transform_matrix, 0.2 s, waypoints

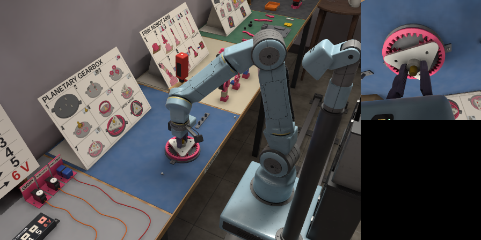R 396 122 42, 0 1 -100, 7 100 1, 26. Base. Camera -79 922 900, 40 -67 -62, -87 -50 -1
matrix: -0.997 0.071 0.003 0.396 0.071 0.997 0.008 0.122 -0.002 0.008 -1.000 0.042; gripper: 0.026
base: 0.000 0.000 0.000

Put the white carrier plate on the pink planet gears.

matrix: -0.998 0.070 0.003 0.395 0.070 0.997 0.009 0.122 -0.002 0.009 -1.000 0.041; gripper: 0.037
